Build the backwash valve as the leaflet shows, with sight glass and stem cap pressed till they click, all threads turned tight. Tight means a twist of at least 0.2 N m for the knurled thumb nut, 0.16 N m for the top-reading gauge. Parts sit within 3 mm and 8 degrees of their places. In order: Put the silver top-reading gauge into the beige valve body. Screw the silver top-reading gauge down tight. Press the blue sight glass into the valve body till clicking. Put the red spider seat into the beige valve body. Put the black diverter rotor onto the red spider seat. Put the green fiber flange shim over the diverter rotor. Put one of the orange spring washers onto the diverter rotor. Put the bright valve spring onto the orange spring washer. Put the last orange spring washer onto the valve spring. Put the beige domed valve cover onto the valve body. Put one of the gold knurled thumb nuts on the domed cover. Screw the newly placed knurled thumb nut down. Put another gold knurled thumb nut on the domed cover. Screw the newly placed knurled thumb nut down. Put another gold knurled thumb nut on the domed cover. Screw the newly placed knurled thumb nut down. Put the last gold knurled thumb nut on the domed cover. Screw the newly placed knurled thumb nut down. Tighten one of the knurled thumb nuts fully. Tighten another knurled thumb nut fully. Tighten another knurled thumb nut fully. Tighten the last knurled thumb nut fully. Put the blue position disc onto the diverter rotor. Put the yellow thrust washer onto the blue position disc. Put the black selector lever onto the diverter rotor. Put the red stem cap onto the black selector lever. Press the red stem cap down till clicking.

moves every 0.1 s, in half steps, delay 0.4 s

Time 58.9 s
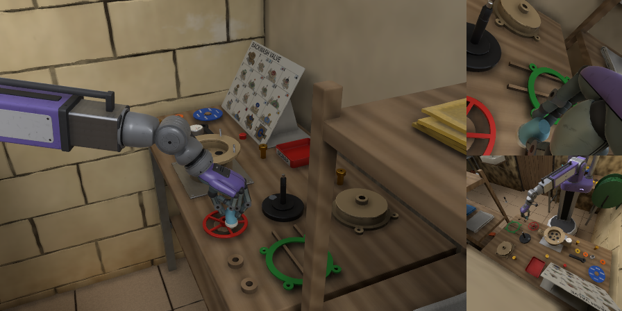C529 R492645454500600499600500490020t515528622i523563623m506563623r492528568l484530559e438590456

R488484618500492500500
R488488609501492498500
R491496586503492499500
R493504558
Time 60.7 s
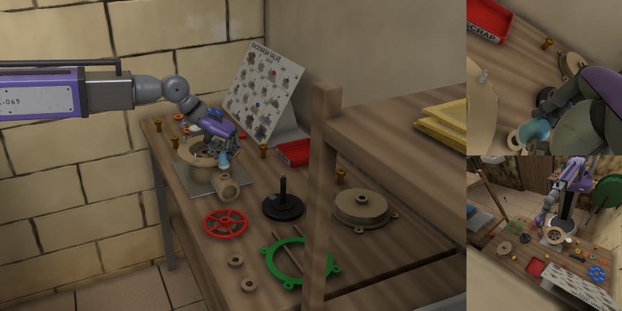C529 R487640502500600500600500502019t515529622i525563623m506563622r492528564l483531557e436587490

R499526497
R499522497
R498520499
R498516499
hold
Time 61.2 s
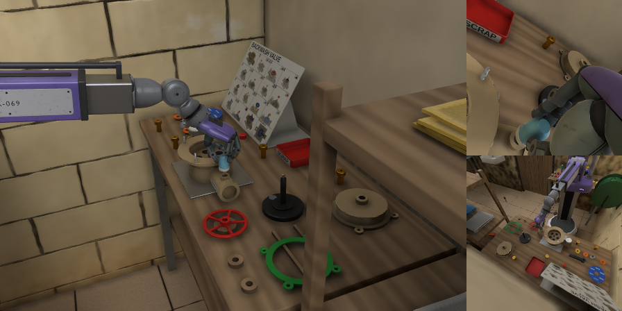C529 R487643502500600502600500502019t515529622i525563623m506563622r492528564l483531557e436590489

hold
R498500499
hold
hold
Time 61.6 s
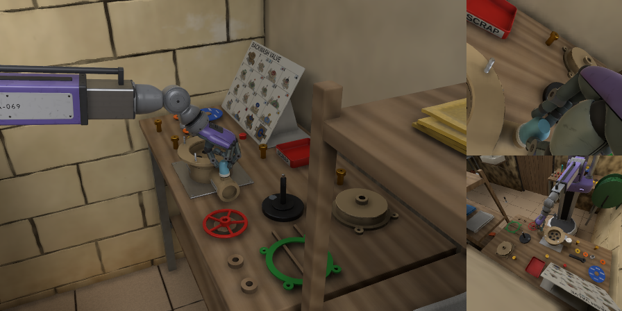C529 R487647502500600502600500502019t515529622i525563623m506563622r492528564l483531557e436592489

Rt505535483i496480493m499483492r499501499l501500502
Rt509549467i494470487m499474485
R500504500t509551464i494468486m499473484l501500501
R501508498i494467485m500472483
R499514497r500500498
R500518500t510550464
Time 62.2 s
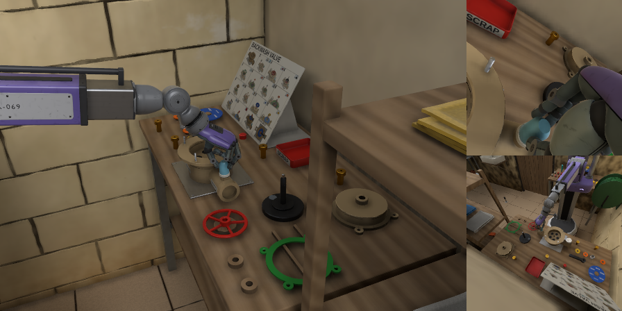C529 R487647502500600502600500502018t515530621i524562623m505562622r492529564l483531557e435593489

R500522500
R501526498t509550463i494468486
R501526498
hold
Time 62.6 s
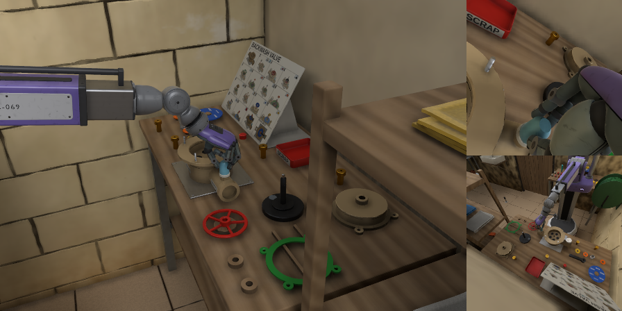C529 R487647502501600502600499502017t515531621i524562623m505562622r492529565l483531557e436593489

hold
R500516500
R500510500
R500502500
